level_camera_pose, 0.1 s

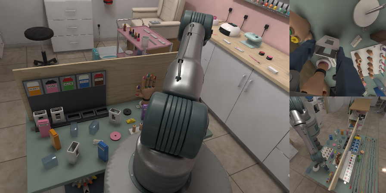R 246 781 923, -7 100 1, -19 0 -98, 60. Base. Camera 878, 7 63 77, 99 -12 0
R562695481493600501481500402060 B500500500

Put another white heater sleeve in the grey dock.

R555685480493600502473500404054
